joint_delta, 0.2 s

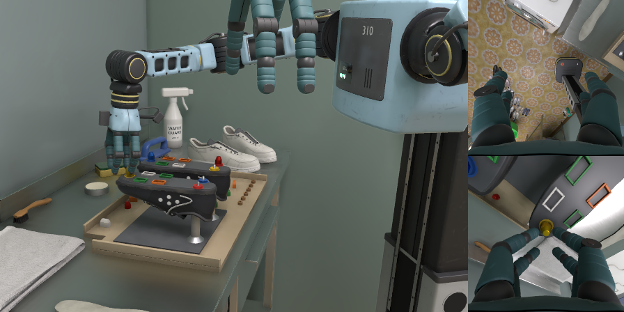R joints 74 36 -79 76 75 -84 -65, 576 -197 1081, 8 2 -100, -24 97 0, 19, tips 18 -18 131, 19 18 131, -19 18 131, -19 -18 131. L joints -10 128 20 93 -52 94 -75, 430 389 1361, 0 0 -100, 0 -100 0, 112, tips 19 66 131, 19 -66 131, -19 -66 131, -19 66 131. Torso joints 888. Base. Camera 574 853 1413, -23 -93 -28, -97 23 3

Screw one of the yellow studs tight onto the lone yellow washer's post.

R502498498496532504139501t500500500i500500500m500500500r500500500 L500500500500500499500500 B500500500
